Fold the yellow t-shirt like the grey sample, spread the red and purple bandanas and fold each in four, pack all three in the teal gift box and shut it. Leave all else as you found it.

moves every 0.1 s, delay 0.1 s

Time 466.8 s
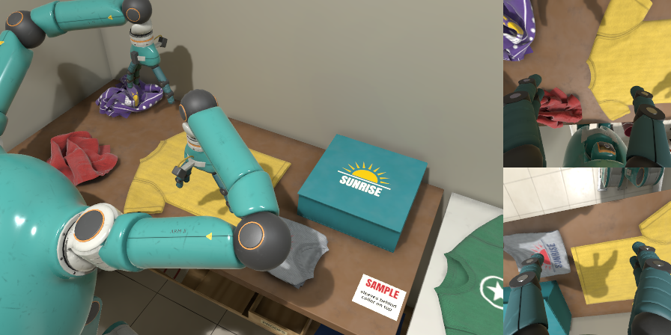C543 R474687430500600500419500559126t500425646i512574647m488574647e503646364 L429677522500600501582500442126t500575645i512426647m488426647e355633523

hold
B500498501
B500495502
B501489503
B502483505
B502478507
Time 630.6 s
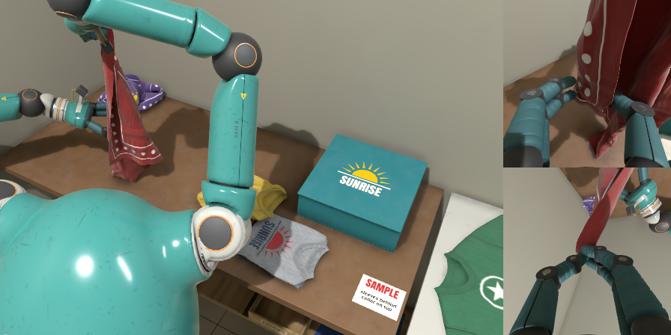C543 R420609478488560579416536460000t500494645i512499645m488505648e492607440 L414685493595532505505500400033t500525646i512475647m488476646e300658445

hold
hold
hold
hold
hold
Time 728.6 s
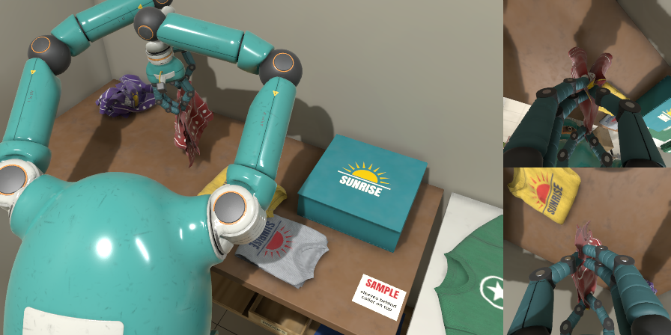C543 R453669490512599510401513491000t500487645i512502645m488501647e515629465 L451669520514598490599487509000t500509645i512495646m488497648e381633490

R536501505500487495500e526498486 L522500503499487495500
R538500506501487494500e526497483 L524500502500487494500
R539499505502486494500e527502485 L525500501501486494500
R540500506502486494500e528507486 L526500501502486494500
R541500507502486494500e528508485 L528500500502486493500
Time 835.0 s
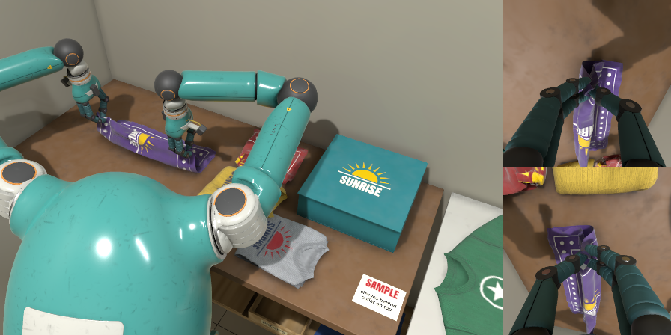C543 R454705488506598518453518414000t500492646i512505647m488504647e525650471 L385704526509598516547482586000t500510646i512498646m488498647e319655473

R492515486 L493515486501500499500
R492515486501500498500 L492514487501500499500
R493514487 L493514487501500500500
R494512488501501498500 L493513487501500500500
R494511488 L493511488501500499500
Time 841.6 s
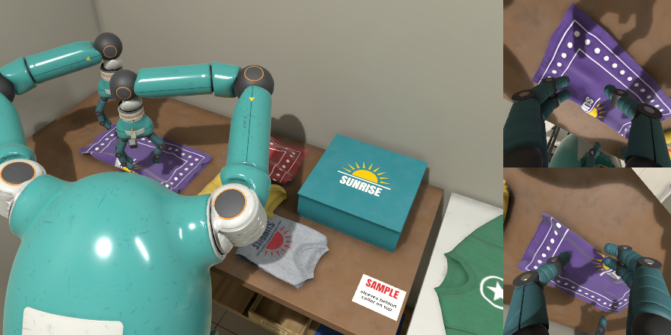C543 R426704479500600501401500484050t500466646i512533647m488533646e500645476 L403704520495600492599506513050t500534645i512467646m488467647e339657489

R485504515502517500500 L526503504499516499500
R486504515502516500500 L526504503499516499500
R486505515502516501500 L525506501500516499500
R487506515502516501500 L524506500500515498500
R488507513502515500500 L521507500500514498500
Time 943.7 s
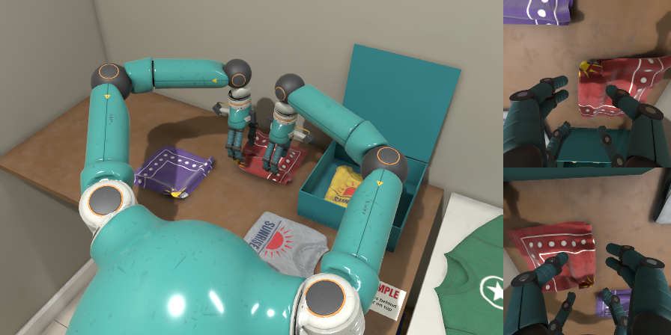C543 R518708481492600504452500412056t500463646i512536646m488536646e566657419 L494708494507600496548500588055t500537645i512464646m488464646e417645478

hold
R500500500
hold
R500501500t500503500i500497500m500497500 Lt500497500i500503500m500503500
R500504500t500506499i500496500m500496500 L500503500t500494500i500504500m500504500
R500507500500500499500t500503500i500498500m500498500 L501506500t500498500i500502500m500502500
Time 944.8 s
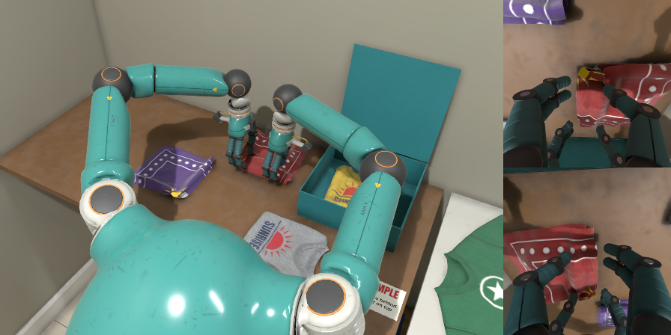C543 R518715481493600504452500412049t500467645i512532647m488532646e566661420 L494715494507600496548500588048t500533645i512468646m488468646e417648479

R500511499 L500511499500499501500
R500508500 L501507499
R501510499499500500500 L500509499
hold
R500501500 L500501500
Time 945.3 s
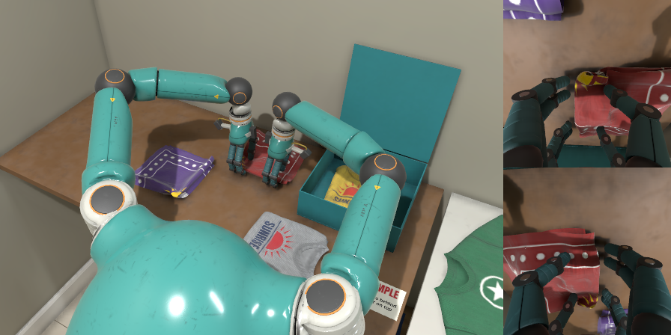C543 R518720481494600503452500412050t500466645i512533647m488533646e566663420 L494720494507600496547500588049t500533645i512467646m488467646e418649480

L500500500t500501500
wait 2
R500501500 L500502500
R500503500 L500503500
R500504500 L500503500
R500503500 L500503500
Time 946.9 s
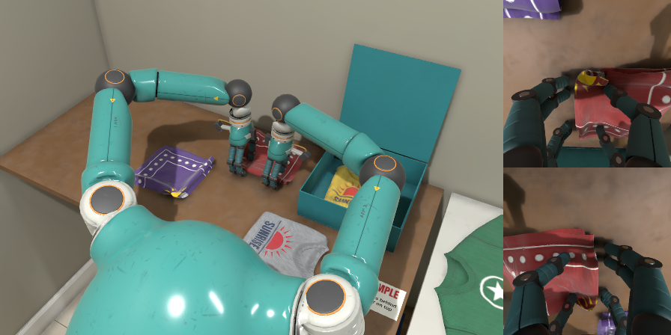C543 R518721481494600504452501412050t500466646i512533647m488533646e566664420 L494721494507600497547499588050t500534645i512467646m488467646e418650480

R500504500501500499500 L500504499501500500500
hold
R501503501 L500503500500500500500
Lt500501500i500499501
hold
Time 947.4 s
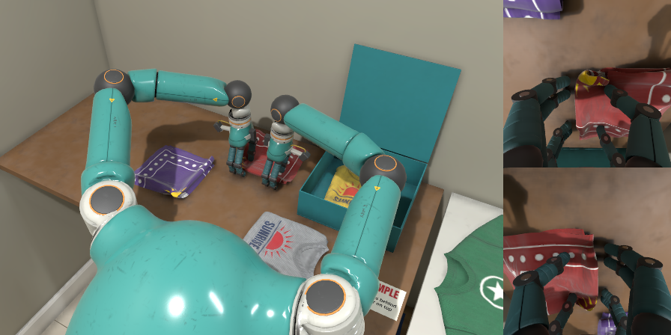C543 R518721481495600505452502412051t500466646i512533646m488533646e566664420 L494721493507600499547497588050t500534646i512468646m488467646e418650480

L500504500
hold
Li500498501
Ri500499501
Rt500500499
Rt500506499i500495500m500496500 Lt500495500i500504501m500504501
Rt500505500
Rt500505500i500495500m500496500 Lt500495500i500504500m500505500
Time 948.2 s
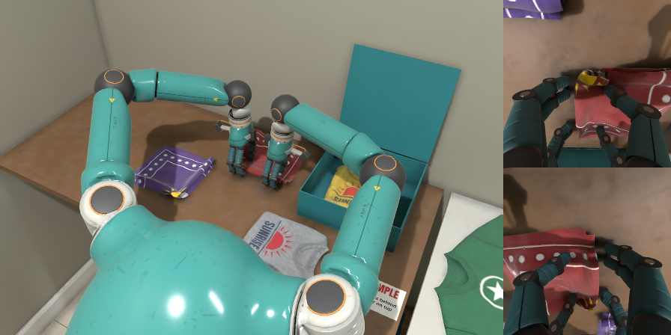C543 R518721481495600505452502412047t500468645i512533647m488532646e566664420 L494721493507600499547498588048t500533646i512468646m488468647e418650480

Rt500504500i500495500m500496500 L501504501t500495500i500505500m500506500
Rt500505500i500495500m500496500 Lt500494500m500506500
Rt500505500i500495500m500496500 L500503501i500505500m500505500
Rt500505500i500495500m500496500 Lt500494500i500505500m500506500
Rt500505500i500495500m500496500 Lt500494500i500505500m500506500
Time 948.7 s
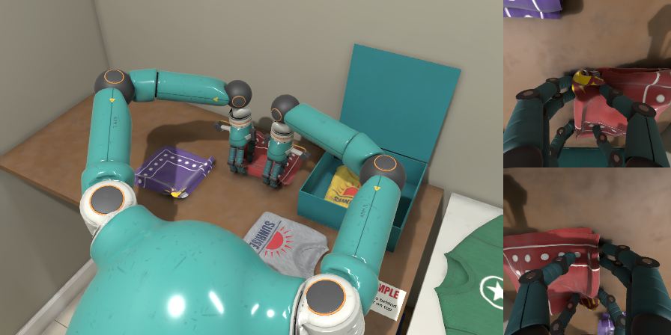C543 R518721481495600505452502412036t500475645i512529646m488526646e566664420 L494721493507600499547498588035t500527646i512473646m488476647e418650480

R500504500t500505500i500495500m500496500 L500504500t500494500i500505500m500506500
Rt500505500i500495500m500496500 Lt500494500m500506500
Rt500505500i500495500m500496500 Lt500494499i500505500m500506499
R501503501t500505500i500495500m500496500 Lt500497499i500505500m500506499
Rt500505500i500495500m500496500 Lt500499500i500505500m500506500
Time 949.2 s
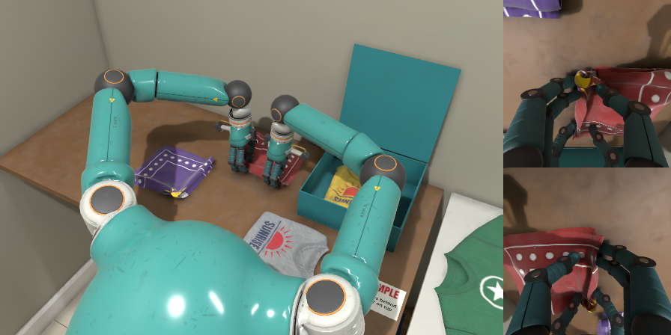C543 R517721481495600505452502412024t500481645i512525646m488520646e566664420 L495721494508600499547497588023t500521646i512478646m488484647e418650480

Rt500505500i500495500m500496500 Li500505500m500505500
R500504500t500505500i500495500m500496500 Li500505500m500505500
Rt500505500i500495500m500496500 Li500505500m500506500
Rt500505500i500495500m500496500 Li500505500m500506500
Rt500505500i500495500m500496500 Li500505500m500507499
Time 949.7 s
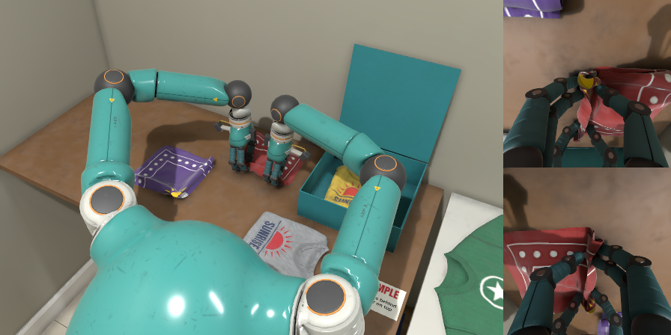C543 R517721481495600505452502412013t500487646i512520647m488515646e566664420 L495721493508600499547497588018t500521646i512483647m488490648e418650480

Rt500505500i500495500m500495500 Li500506500m500508499
Rt500501500i500495500m500495500 L499503501i500506500m500508499
Ri500495500m500495500 Li500506500
Ri500494500m500494500 L500504501i500506499
R501504501i500494499m500493499 Li500506499m500503499
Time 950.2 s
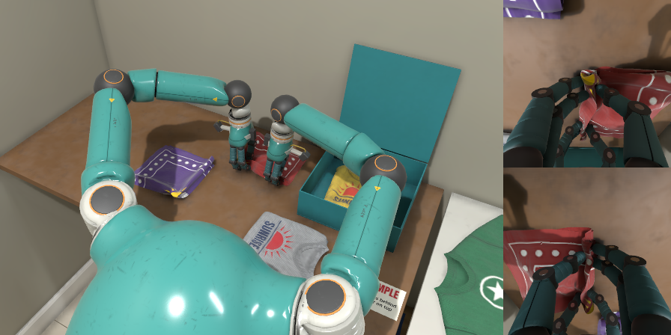C543 R517721481495600505452502412007t500489646i512515647m488511647e567664420 L494721493508600499547497588012t500522646i512489647m488497647e417650480

Ri500493499m500493499 Li500506499
R501504501i500493499m500492499 Li500505500
Ri500493499m500498499 Li500505500
Rt500502499i500493499 Li500505500
Ri500492499 Lt500498499i500501499
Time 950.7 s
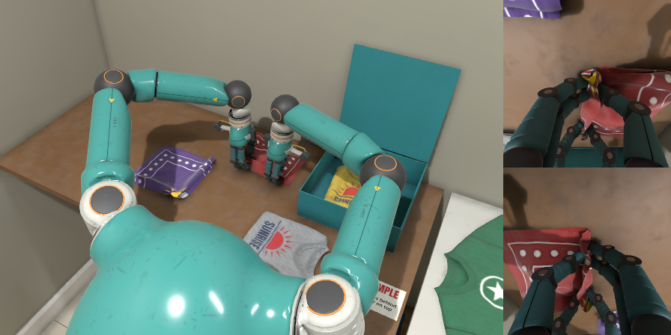C543 R517721481495600505452502412005t500487647i512511648m488508648e566664420 L495721493508600499547497588007t500521646i512495647m488498647e417650480

R501503501 Lt500493498i500504498m500505498
Ri500492499 L500505501t500488496i500508496m500509496
R501504501i500492499 Lt500486495i500510495m500511495
Rt500504498i500496498m500497499
Rt500509496i500493496m500493497
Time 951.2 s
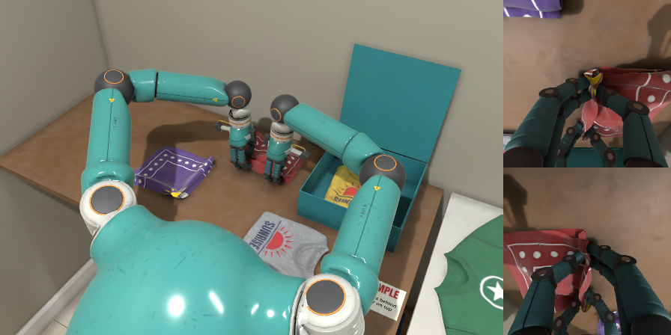C543 R517721481495600505452502412003t500487646i512506648m488508647e566664420 L495721493508600499547497588001t500517644i512498646m488501646e417650480

Rt500514494i500490495m500490496
Rt500514494i500488495m500489495
Ri500489495
hold
hold
hold
R501504501
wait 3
L500505501
hold
L499504500
hold
L500504501
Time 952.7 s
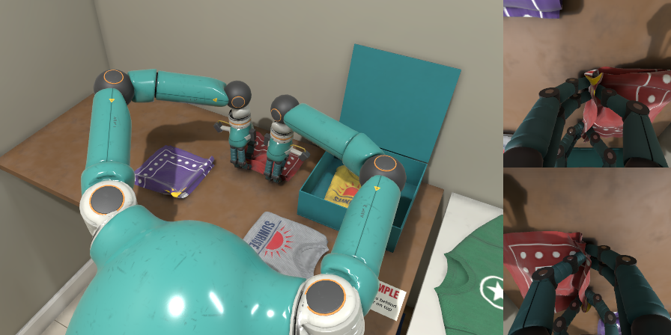C543 R517721481495600505452502412000t500490645i512505647m488507646e566664420 L495721493508600499547497588000t500517644i512498645m488501646e417650480

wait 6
R502501500t500516492i500487494m500487494 L499502501t500486495i500510495m500511494
R502499500501500500500t500517492m500486494 L499499501500501501500t500485494i500511495
R502496501501500499500 L500496501m500512494
R501493501501500499500 L500494500501500500500
R500490500502500499500 L500491500501500499500
R500489500 L500489501501500499500
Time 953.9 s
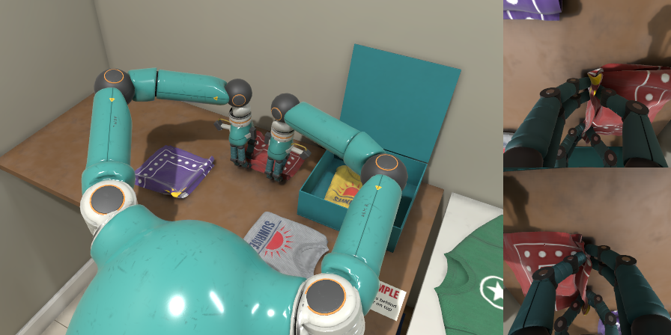C543 R518720481496600506452503412000t500490645i512505647m488507647e567663419 L494719494507600500548497588000t500516644i512499645m488501646e417649480

R500488501502500499500 L501488501502500499500
R501488501 L500488501502500499500
R501486500502500499500 L500487501502500499500
R501485501502500499500 L501485501502500499500
R501484502502500499500 L501484502502500499500
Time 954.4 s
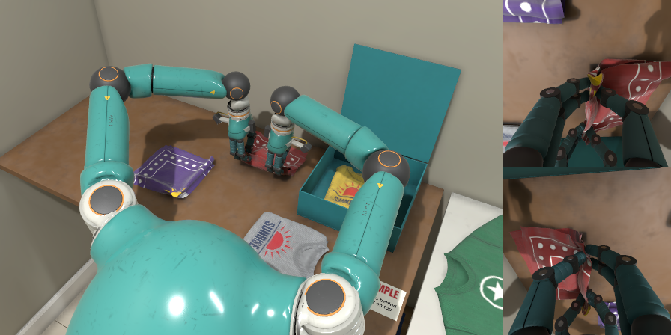C543 R518713481497599510452508412000t500491645i512505647m488506647e567659419 L495713494509600503548493587000t500516644i512499645m488501646e416647479

R501484503502500499500 L501484503502500499500
R501484503502500498500 L502484504502500498500
R502483503502500498500 L503483504502500498500
R502483504502500499500 L502483504502500499500
R502483505502500499500e498489497 L502484504503500499500
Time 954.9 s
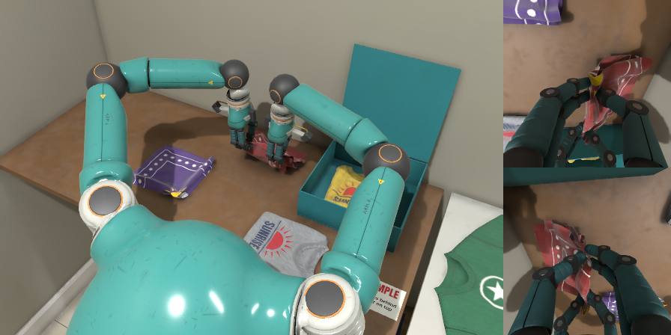C543 R519704483500599514453512413000t500491645i512505647m488506647e566655418 L496704496512599507548488587000t500516644i512499645m488501646e415644478

R502485504502500499500e497488498 L503485504e501492497
R502485504502500499500 L502485504502500499500
R502486504502500499500 L503486504502500499500
R502489503502500499500 L502489503
R501493502 L501493502501500499500
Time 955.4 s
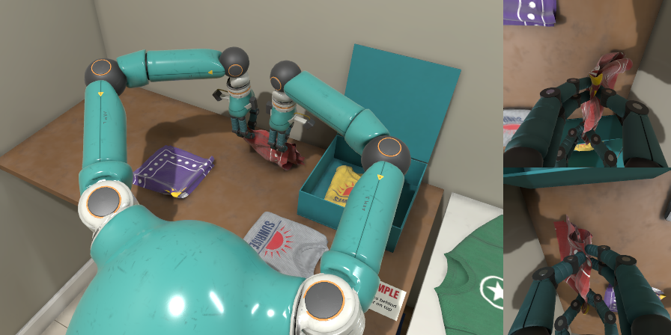C543 R520695485502598518453516413000t500491645i512505647m488506647e565649417 L497695498514598511548484586000t500516644i512499645m488501646e415640476

hold
hold
hold
hold
R501494501501500500500 L501493502501500500500
R502488503 L502487503
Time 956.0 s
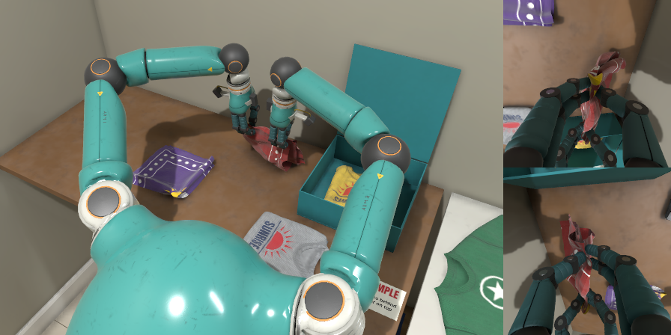C543 R520693486502598519453518414000t500491645i512505647m488506647e564648417 L497693499515598512547483586000t500516644i512499645m488501646e415640476

R502485504502500499500 L503485503502500499500
R502485504502500499500 L502486504502500498500
R502484504502500499500 L502485505502500498500
R503484504502500499500 L503484505
R503484504502500499500 L503483504502500499500
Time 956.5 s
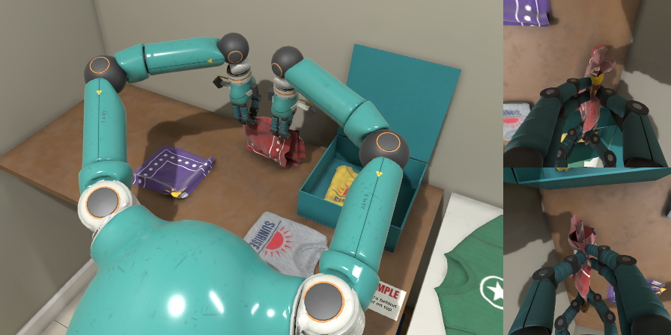C543 R522686488503598522453521414000t500491645i512505647m488506647e563645417 L498686501517597515547479586000t500516644i512499645m488501646e416638475

R503483504503500499500 L503483504502500499500
R502483504 L503483504502500498500
R503482504502500499500 L503482504502500498500
R502482503502500499500 L502482504502500499500
R502481503502500499500i500486493e495488497 L503482503502500499500e505492496
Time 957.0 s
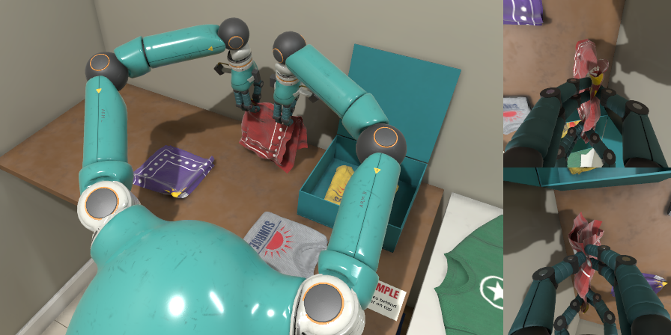C543 R523676490505596526454525415000t500491645i512505647m488506647e560641416 L500676503519596518546475585000t500516644i512499645m488501646e417635474

R503481503502500499500 L504481502502500499500e504490495
R504479501502500499500 L504479501502500499500
R506478499502500499500 L506478499502500499500
R509477498502500499500 L509477498502500499500
R512477496502500499500 L512477496502500499500
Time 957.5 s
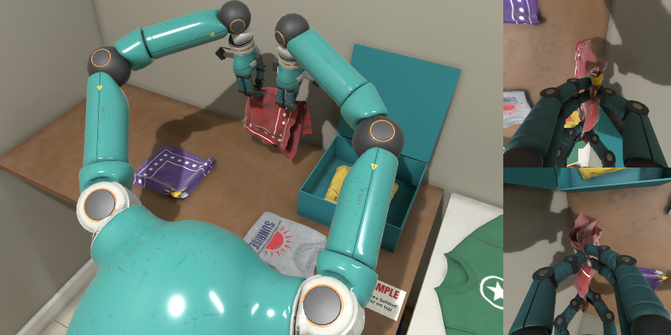C543 R525665491507595529454529416000t500491645i512505647m488506647e558635415 L502665504521595521546471584000t500516644i512499645m488501646e421631472

R514478495502500499500 L514478495502500499500
R516482494 L516482494
R516486493501500499500 L517486493501500499500
R519491492502500499500 L519491492501500499500
R521494491e518496488 L521494491502500499500
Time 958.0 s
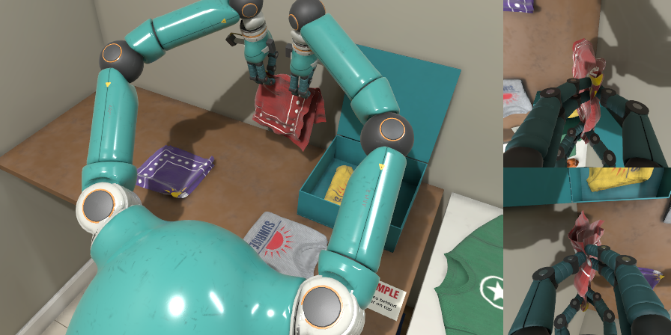C543 R533654488508594532454532417000t500491645i512505647m488506647e561631411 L510654501523594524546468583000t500516644i512499645m488501646e429626470

R525496489501500500500 L525496489
R528496487 L528497487501500499500
R531498486501499500500 L531497486
R532498486 L532498485500500498500
R532498486501500500500 L531499485
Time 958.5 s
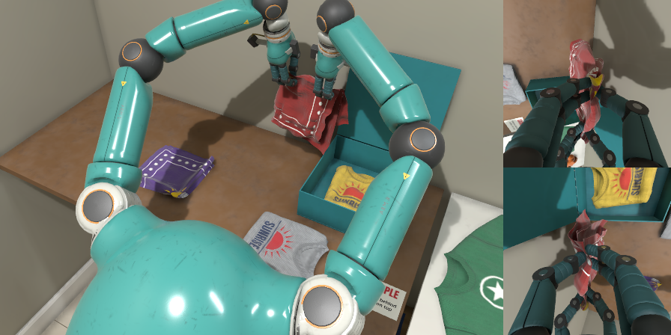C543 R547652482508593535455535418000t500491645i512505647m488506647e573631403 L524652495524594526545466582000t500516644i512499645m488501646e441624467

R530498486e521501481 L530499486501500499500e526495489
R528499487501500500500 L528499487
R526499488 L526499488501501499500
R524501490 L524501490
R522501491501500499500 L522501491501500499500
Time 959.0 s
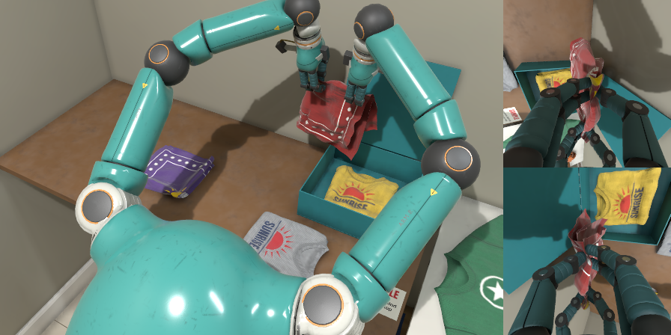C543 R564651475508593537455536418000t500491645i512505647m488506647e585633394 L541651487526593526545464582000t500516644i512499645m488501646e456622462

R521502492 L521501492
R520502492 L520502492501500499500
R520502492501500500500 L519503492502500499500
R518503493 L518503493
R517503493501500499500 L517503493
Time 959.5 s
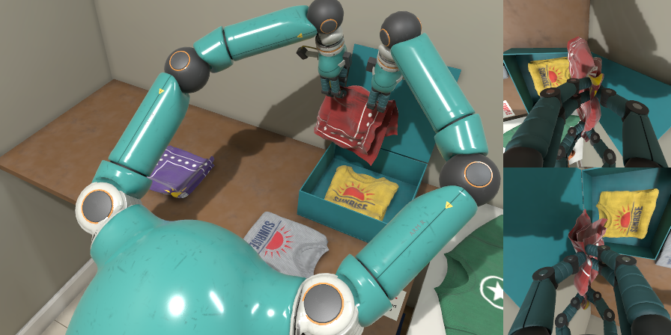C543 R575652470509592538456538419000t500491645i512505647m488506647e591635387 L552652483527592528544462581000t500516644i512499645m488501646e466624457

R516504494e507501488 L516504494
R515504495 L515504495501500499500
R514503495501500500500 L514504495
R513504495 L513504495501500499500
R512505495501500499500 L512505495
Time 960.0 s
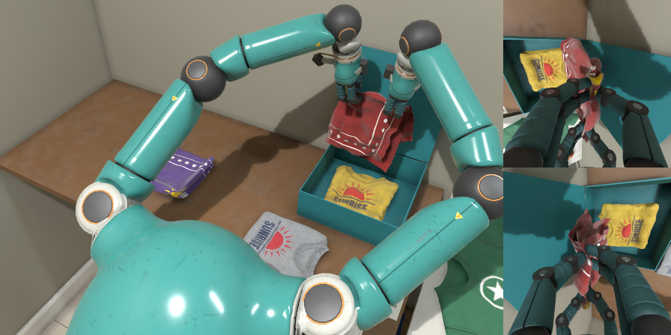C543 R584654467510591539456539419000t500491645i512505647m488506647e596637382 L561654480528591529544461581000t500516644i512499645m488501646e475626452

R511504496 L511504496501500500500
R510503497 L510503497
R506502498 L506502498
hold
hold
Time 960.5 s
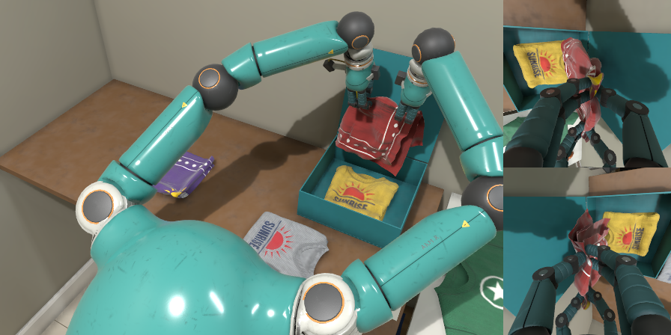C543 R590656465510591540456540420000t500491645i512505647m488506647e598639378 L566656478528591530544460580000t500516644i512499645m488501646e480628448

hold
R500500500
hold
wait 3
R502502503501500500500 L501501502501500499500
R504504506502500500500 L503503504502500498500
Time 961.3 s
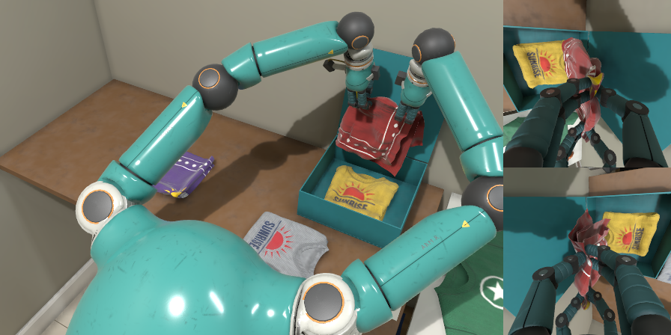C543 R589656465510591540456541420000t500491645i512505647m488506647e598639378 L566656478528591531544459580000t500516644i512499645m488501646e480628448

R505505507502500499500 L504505506
R505505506502500499500 L505505507501500499500
R505506506502500499500 L505506507502500499500
R505507507502500499500 L505507506502500499500
R505507507502500499500 L505508506502500499500
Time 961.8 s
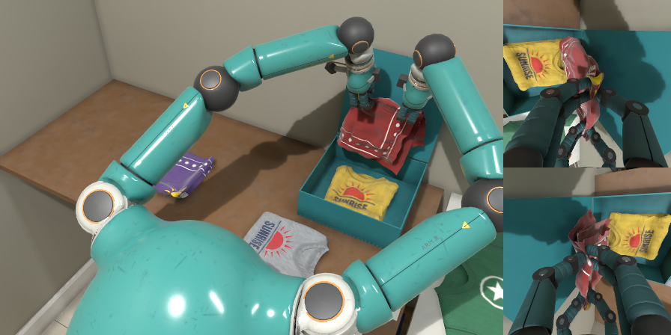C543 R592659469512589544457544421000t500491645i512505647m488506647e599641379 L569659481530589534543456579000t500516644i512499645m488501646e481629449

R505508506502500499500 L505508506
R504509505 L505508506501500499500
R504510505501500499500 L504509505502500499500
R503510505 L503511504
R502511503501500500500 L503511503
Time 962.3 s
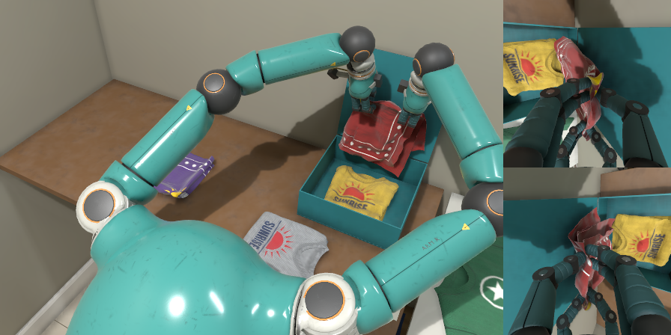C543 R595664472513588546458547422000t500491645i512505647m488506647e600643379 L571664484532588536542453577000t500516644i512499645m488501646e482632450

R502512502 L502512502
R502513501 L502513501
R501514501e503504496 L501514502
R501514501e502501497 L501515502
R501514500e502502498 L500514501
